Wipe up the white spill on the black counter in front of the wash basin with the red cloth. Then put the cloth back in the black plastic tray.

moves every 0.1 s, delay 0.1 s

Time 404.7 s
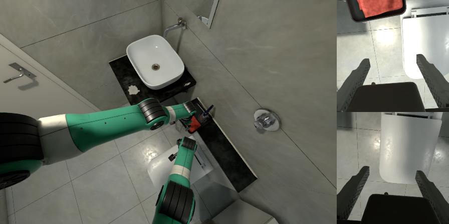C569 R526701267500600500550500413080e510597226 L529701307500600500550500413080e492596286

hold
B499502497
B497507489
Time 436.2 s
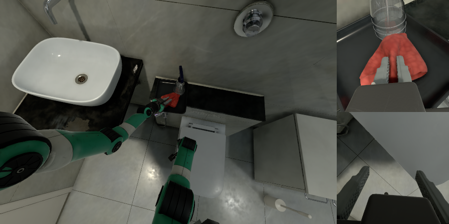C569 R526702267500600500550500413080e510598226 L508696351555557561574500433012e447627270

hold
hold
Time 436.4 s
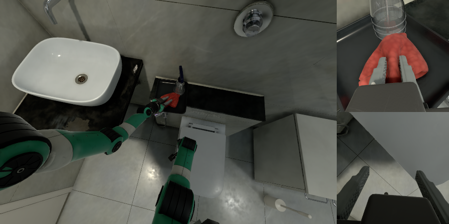C569 R526702267500600500550500413080e510598226 L508696351555557561574500433028e447627270

hold
hold
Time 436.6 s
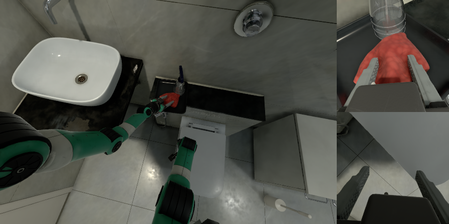C569 R526702267500600500550500413080e510598226 L508696351555557561574500433050e447627270

L500499500
L500494499
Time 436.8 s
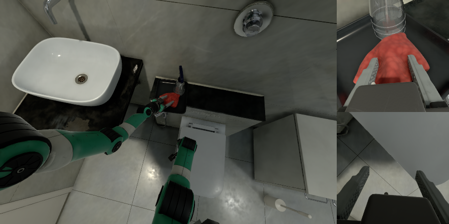C569 R526702267500600500550500413080e510598226 L508696351555557561574500433050e447627270

L498488497
L494477492
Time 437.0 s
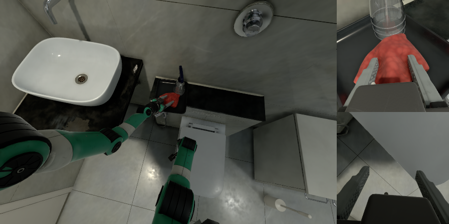C569 R526702267500600500550500413080e510598226 L508694351555557560574500432050e446628269

L488467487
L480461478
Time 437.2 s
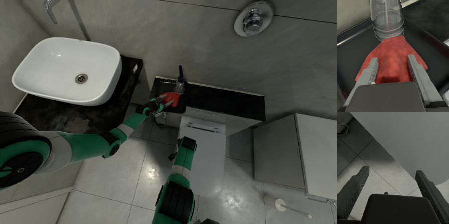C569 R526701267500600500550500413080e510598226 L507691349555557560574500432050e445628267

L473460471
L471463468
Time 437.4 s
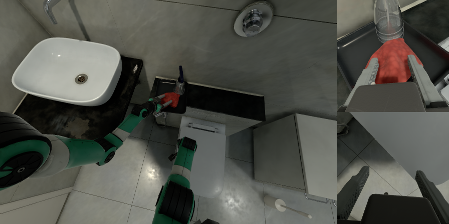C569 R526701267500600500550500413080e510598226 L504684346555558560574500433050e440629261

L473468469
L479476477
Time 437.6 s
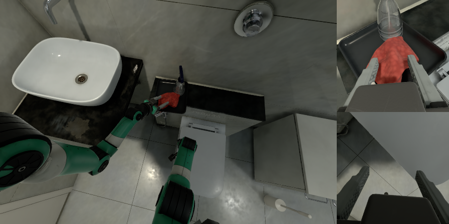C569 R526701267500600500550500413080e510598226 L498677340555558560574500433050e436629252

L486484484
L493491492
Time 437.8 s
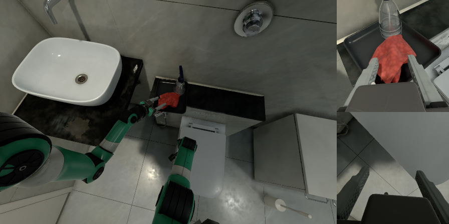C569 R526701267500600500550500413080e510598226 L494673335555558560574500433050e432628245

hold
hold
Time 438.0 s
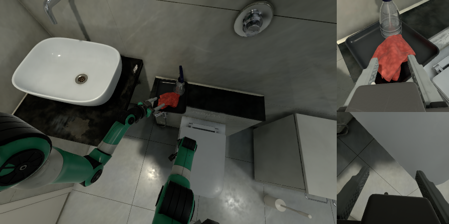C569 R526702267500600500550500413080e510598226 L493672335555557561574500433050e431628244

hold
hold
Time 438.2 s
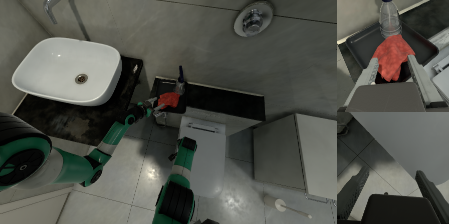C569 R526702267500600500550500413080e510598226 L493672334555557561574500433050e431628243

hold
hold
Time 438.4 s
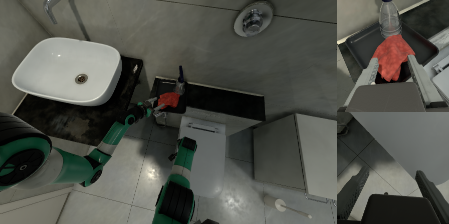C569 R526702267500600500550500413080e510598226 L493672334555557561574500433050e431628243

hold
hold
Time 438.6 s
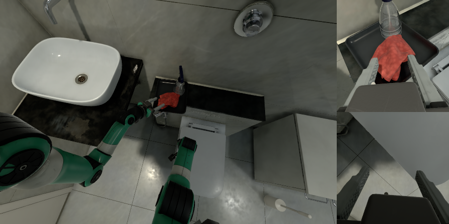C569 R526702267500600500550500413080e510598226 L493672334555557561574500433050e431628243

hold
hold
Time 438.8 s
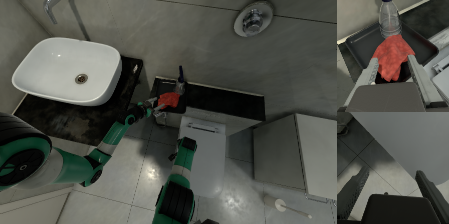C569 R526702267500600500550500413080e510598226 L493672334555557561574500433050e431628243

hold
hold
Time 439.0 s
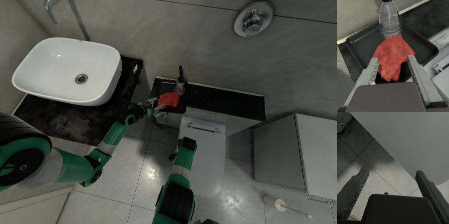C569 R526702267500600500550500413080e510598226 L493672334555557561574500433050e431628243

hold
hold
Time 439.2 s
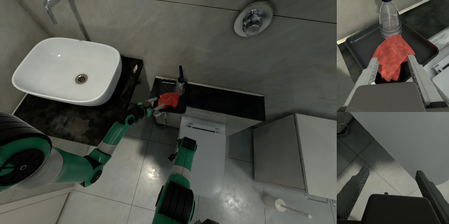C569 R526702267500600500550500413080e510598226 L493672334555557561574500433050e431628243

hold
hold
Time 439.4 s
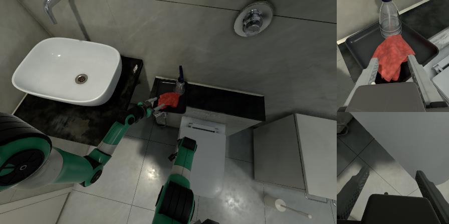C569 R526702267500600500550500413080e510598226 L493672334555557561574500433050e431628243

done
